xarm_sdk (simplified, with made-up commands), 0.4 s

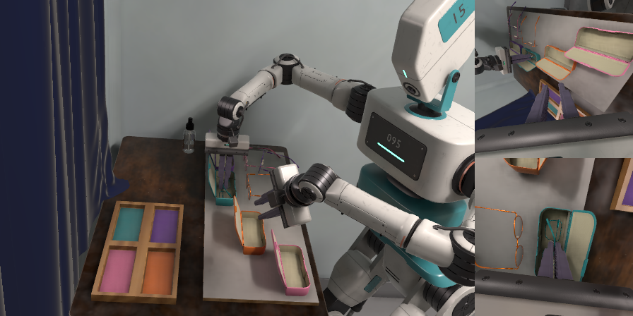R 392 -405 37, -1 -1 -100, 91 -42 -1, 4. L 475 -38 202, 0 -71 -70, 0 70 -71, 24. Base. Camera 1081 894 940, -43 -76 -48, -89 44 10
right.set_servo_cartesian([391.9, -404.9, 37.5, -179.5, 0.7, 65.4])
right.set_gripper_position(25)
left.set_servo_cartesian([474.9, -37.8, 202.1, -134.8, 0.1, -179.9])
left.set_gripper_position(157)
base.move(0.0, 0.0, 0.0)

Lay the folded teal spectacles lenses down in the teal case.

right.set_servo_cartesian([392.1, -404.7, 36.1, -179.5, 0.6, 65.4])
right.set_gripper_position(125)
